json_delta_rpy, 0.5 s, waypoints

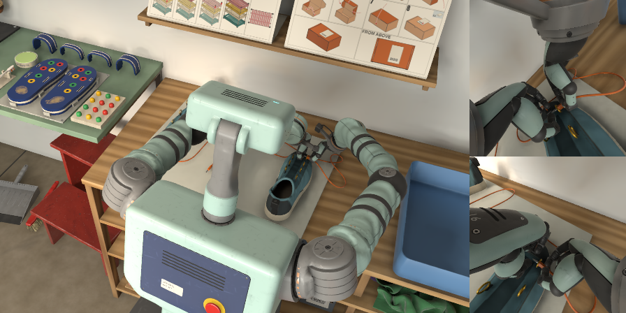R 656 -54 66, -43 42 -80, 90 13 -42, 0, tips 15 32 90, 16 46 91, 5 37 53. L 659 -25 75, -2 -9 -100, -100 0 2, 6, tips 15 -26 90, 15 -52 92, 5 -36 62. Base. Camera -447 -247 1123, 66 28 -70, 43 -90 5

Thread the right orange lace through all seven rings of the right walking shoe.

{"right": {"position": {"x": -0.4, "y": 4.5, "z": 0.9}, "thumb": {"thumb_x": 1.0, "thumb_y": 13.9, "thumb_z": -8.9}, "index": {"index_x": 2.6, "index_y": -14.1, "index_z": -11.1}, "middle": {"middle_x": 0.0, "middle_y": 0.1, "middle_z": 0.0}}, "left": {"position": {"x": 0.6, "y": -1.3, "z": -2.7}, "rotation": {"roll": 0.0, "pitch": -0.1, "yaw": 0.0}, "grip": 0.06, "thumb": {"thumb_x": -0.1, "thumb_y": -1.6, "thumb_z": 0.0}, "index": {"index_x": 0.0, "index_y": 1.4, "index_z": 0.0}, "middle": {"middle_x": 0.2, "middle_y": -0.1, "middle_z": 0.4}}, "base": {"forward": 0.0, "left": 0.1, "turn_left": 0.0}}
